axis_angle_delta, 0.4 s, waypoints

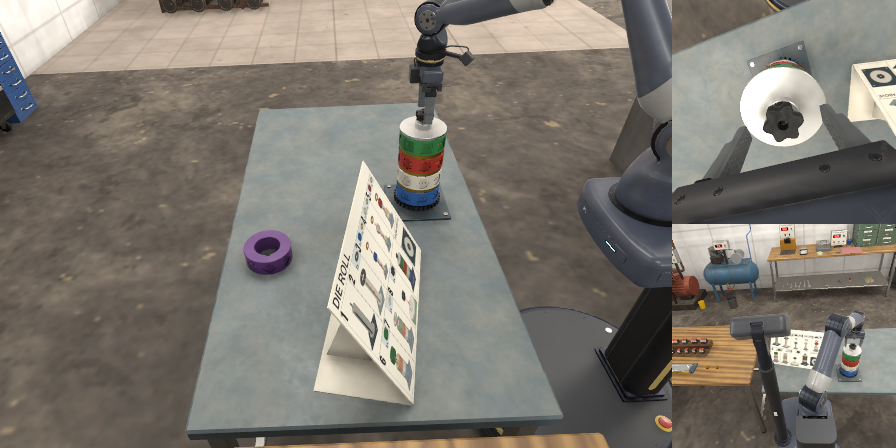R 503 -289 293, 0 0 -100, 3 100 0, 85. Base. Camera 742 736 815, 0 -76 -65, -100 3 -4

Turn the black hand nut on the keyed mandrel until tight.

position: -2.6 1.7 7.0; rotation: 0.23 0.45 0.86 0.1; gripper: 11.0
base: 0.0 0.0 0.0
